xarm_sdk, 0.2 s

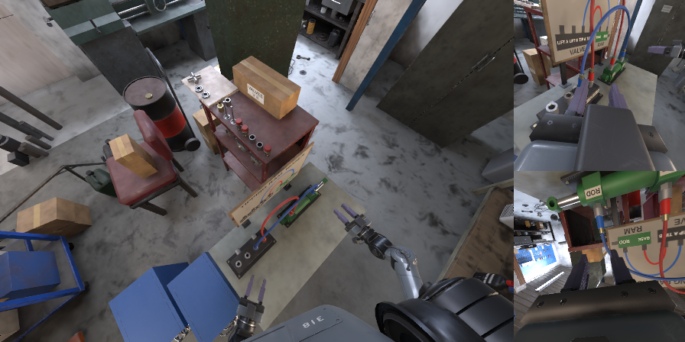R 262 -459 205, 94 21 -28, -22 98 0, 40. L 115 9 204, 79 -60 -15, -61 -80 0, 40. Base. Camera 217 -20 1028, 40 -14 -90, -33 -95 0
right.set_servo_cartesian([261.7, -459.2, 205.5, 179.9, 73.9, -167.4])
right.set_gripper_position(363)
left.set_servo_cartesian([115.3, 8.7, 204.2, 178.8, -81.3, -36.0])
left.set_gripper_position(363)
base.move(0.0, 0.0, 0.0)

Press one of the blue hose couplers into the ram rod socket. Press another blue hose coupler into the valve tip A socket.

right.set_servo_cartesian([263.2, -459.1, 205.7, 180.5, 74.3, -166.7])
left.set_servo_cartesian([116.4, 8.9, 204.0, 179.2, -81.5, -36.4])
base.move(0.1, 0.0, 0.0)
